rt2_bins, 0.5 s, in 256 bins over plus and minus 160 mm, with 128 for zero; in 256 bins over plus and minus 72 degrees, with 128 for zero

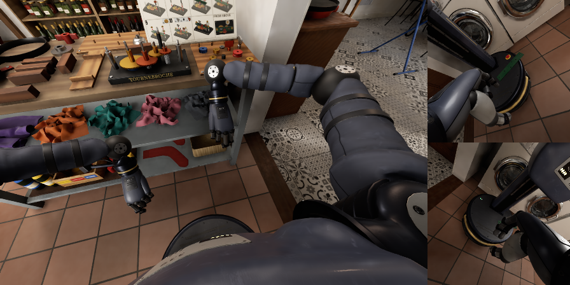R 419 -149 688, -1 2 -100, -100 9 1, 23, tips 15 28 125, 24 66 125, 6 65 125, -10 40 66, -21 39 60. L 332 192 556, 0 -1 -100, 100 9 0, 43, tips 15 -7 124, 15 -86 125, 6 -44 74, -10 -40 66, -21 -39 60. Base. Camera 120 -20 1124, 55 -16 -82, -28 -96 0

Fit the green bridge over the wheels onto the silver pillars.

0 128 128 128 128 128 128 196 128 128 128 128 128 128 128 128 128 128 128 128 128 128 128 77 180 73 128 128 137 141 128 128 128 128 128 128 128 128 128 128 128 128 128 128 128 128 128 128
